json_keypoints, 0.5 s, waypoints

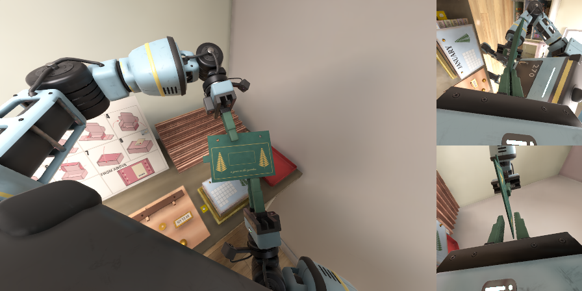R 396 16 193, 70 41 58, -51 -28 81, 22. L 462 94 261, -59 -57 -57, -50 -29 81, 2. Base. Head 22 47. Camera 200 30 515, 63 25 -73, 37 -93 0
{"right": {"points": [311.8, -33.4, 123.3, 406.5, 22.0, 176.2, 385.0, 10.2, 210.4]}, "left": {"points": [533.4, 162.5, 329.6, 456.8, 91.1, 269.9, 467.8, 97.5, 252.1]}, "base": [0.0, 0.0, 0.000], "head": [0.382, 0.820]}

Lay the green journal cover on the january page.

{"right": {"points": [320.1, -28.5, 129.5, 409.2, 23.9, 191.3, 398.9, 18.3, 207.6]}, "left": {"points": [533.1, 163.1, 329.9, 457.2, 91.9, 269.2, 467.3, 97.8, 253.0]}, "base": [-0.1, -0.1, 0.000], "head": [0.380, 0.820]}
